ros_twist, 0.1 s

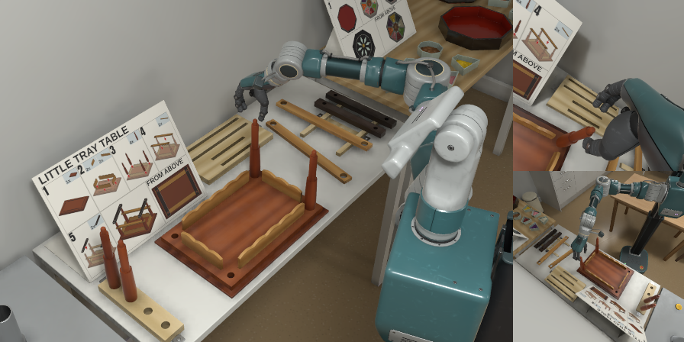R 574 -519 260, 4 3 -100, 94 -35 2, 50, tips 15 15 124, 24 79 126, 6 80 126, -10 40 66, -22 39 60. Base. Camera 66 808 1308, 26 -70 -66, -94 -35 1

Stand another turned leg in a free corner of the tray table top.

twist: {linear: {x: 0.046, y: 0.185, z: 0.018}, angular: {x: 0.00, y: 0.00, z: 0.00}}
gripper: {position: 0.050}
thumb: {thumb_x: 0.000, thumb_y: 0.000, thumb_z: 0.000}
index: {index_x: 0.000, index_y: 0.000, index_z: 0.000}
middle: {middle_x: 0.000, middle_y: 0.000, middle_z: 0.000}
ring: {ring_x: 0.000, ring_y: 0.000, ring_z: 0.000}
little: {little_x: 0.000, little_y: 0.000, little_z: 0.000}
cmd_vel: {linear: {x: 0.000, y: 0.000}, angular: {z: 0.00}}
